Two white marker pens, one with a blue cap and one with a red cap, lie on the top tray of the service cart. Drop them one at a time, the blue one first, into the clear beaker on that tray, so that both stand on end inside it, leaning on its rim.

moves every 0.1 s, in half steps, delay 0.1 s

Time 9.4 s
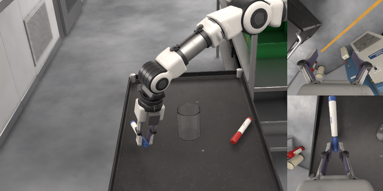C531 R487673479481598503595517527018e566590512 L618610351500600500566500425096e678553403

R530414513462498485500
R534416515462500485500
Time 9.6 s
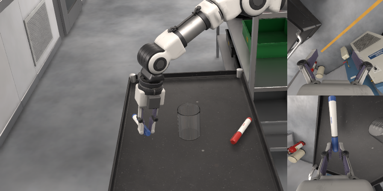C531 R490663481486599490595516526018e566582519 L618609351500600500566500425096e678553403

R538420517462500485500
R540426519462498483500
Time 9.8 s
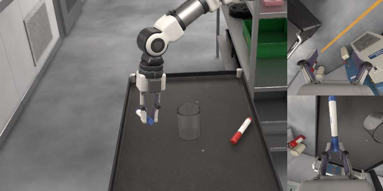C531 R493655482491597477596515524018e567574527 L618610351500600500566500425096e678553403

R542432521460498483500
R544436523460498485500
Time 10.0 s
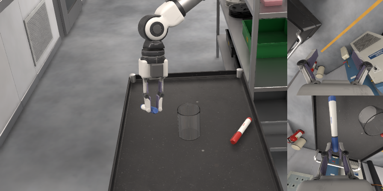C531 R497648484496593464597513522018e568569535 L618609351500600500566500425096e678553403

R546444523462498485500
R548450523462498485500
